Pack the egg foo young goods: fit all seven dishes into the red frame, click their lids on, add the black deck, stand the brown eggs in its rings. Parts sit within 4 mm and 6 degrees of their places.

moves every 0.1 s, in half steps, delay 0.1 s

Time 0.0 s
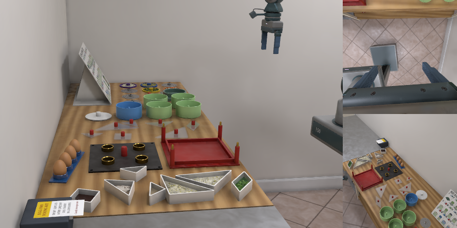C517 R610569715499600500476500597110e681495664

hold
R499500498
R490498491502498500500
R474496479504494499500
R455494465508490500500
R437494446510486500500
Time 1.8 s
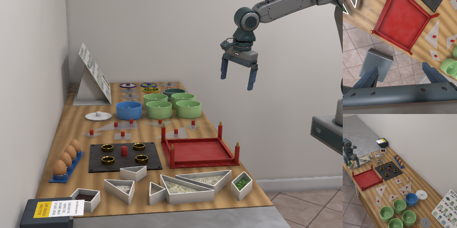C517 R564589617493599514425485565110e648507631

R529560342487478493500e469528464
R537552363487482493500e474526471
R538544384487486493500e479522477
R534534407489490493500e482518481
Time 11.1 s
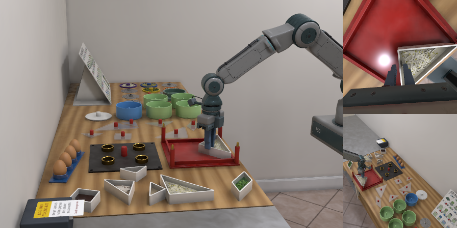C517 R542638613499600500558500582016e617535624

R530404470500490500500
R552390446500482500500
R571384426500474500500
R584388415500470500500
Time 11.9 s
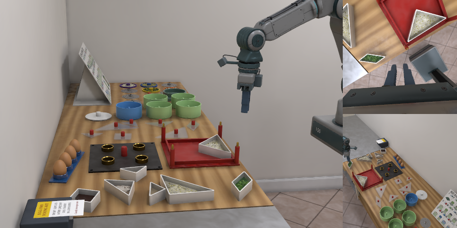C517 R572595582499600500524501597016e647511622

R590478408500466498500
R588492408500466500500
R588498408500468500500
R590500406499468498500
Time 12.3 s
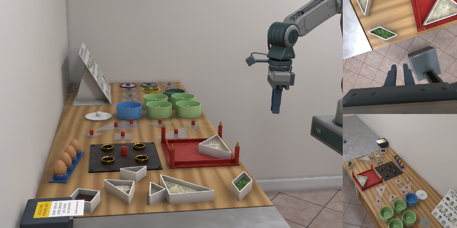C517 R592592562499600500499500600016e655509618

R590500408499468498500
R584500413500470500500
R578500422500472500500
R562502439500478500500
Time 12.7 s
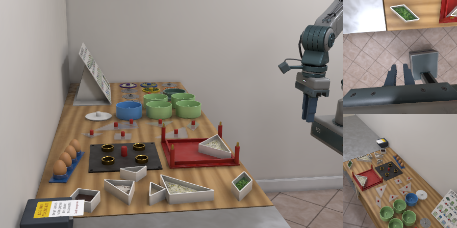C517 R610592543499600500476500597016e660511612

R535500463500488500500
R516498483498494500500
hold
hold
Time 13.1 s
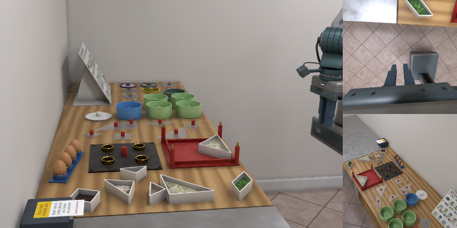C517 R615592538499600499470501595016e661512610

hold
hold
B505500499
B514500499
R496502499 B525500497
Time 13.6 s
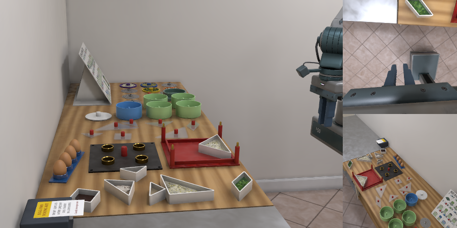C517 R614592538499600499470501595016e659511610

B535500496
B543500495
B551500494
B558500493
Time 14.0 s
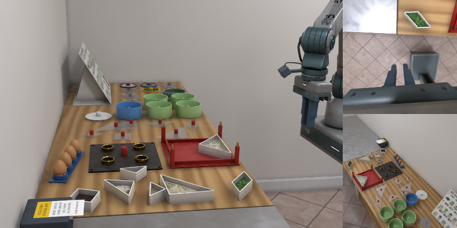C517 R597592535499600499471501596016e640512606

B563499492
B566499492
B567499493
B566500495
